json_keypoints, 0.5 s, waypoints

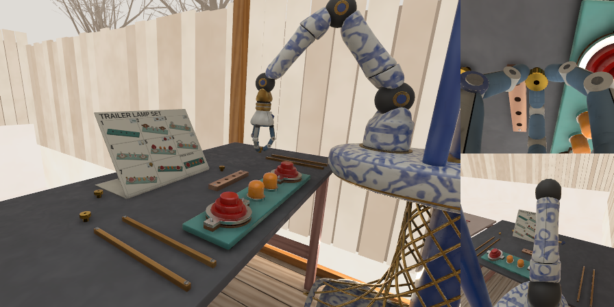R 482 120 115, 2 0 -100, -88 48 -1, 19, tips 0 -18 146, 15 9 145, -15 8 146. Base. Camera 55 1001 319, 53 -82 -23, -83 -55 3
{"arm": {"points": [480.0, 119.7, 235.0, 499.1, 110.4, 115.3, 464.7, 129.0, 114.8], "thumb": [0.0, -17.8, 145.9], "index": [15.2, 8.9, 145.4], "middle": [-15.2, 8.3, 145.7]}, "base": [0.0, 0.0, 0.000]}

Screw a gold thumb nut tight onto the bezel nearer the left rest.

{"arm": {"points": [425.0, 264.5, 248.5, 438.8, 263.8, 128.6, 414.2, 266.6, 128.3], "thumb": [0.0, -12.3, 143.4], "index": [10.7, 5.9, 143.4], "middle": [-9.7, 3.8, 142.7]}, "base": [0.0, 0.1, 0.000]}
